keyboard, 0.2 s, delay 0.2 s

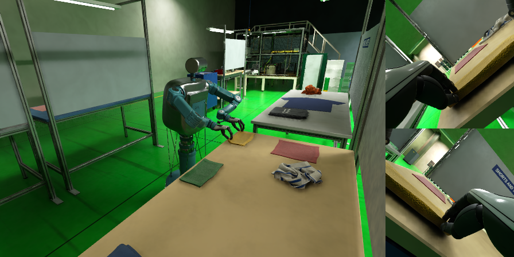R 259 603 1429, 47 82 -33, 67 -57 -47, 3, tips 16 37 124, 21 54 126, 4 56 125. L 376 605 1596, 46 82 -33, -67 57 48, 3, tips 15 -37 124, 21 -55 126, 4 -56 125. Base. Camera 1435, -1 34 94, 100 3 0

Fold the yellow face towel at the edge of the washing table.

R> z20 thumb 0 2 0 index 0 -2 1 middle 0 -2 1 L> z20 thumb 1 -1 0 index 0 3 0 middle 0 2 0
